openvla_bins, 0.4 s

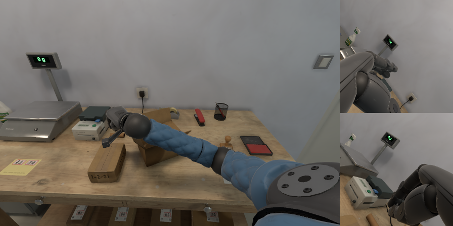R -224 53 593, -35 49 80, -52 -81 28, 0, tips 16 41 123, 24 52 125, 6 50 124, -13 51 121. L -329 -29 197, 56 -27 78, 82 29 -49, 96, tips 17 13 122, 29 -106 124, 6 -107 125, -18 -107 121. Camera 559, 0 -86 -50

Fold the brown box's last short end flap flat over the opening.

134 160 155 128 139 132 0 128 128 128 128 128 128 128 128 128 128 128 128 128 128 128 128 128 128 255 128 128 128 128 128 128 128 128 128 128 128 128
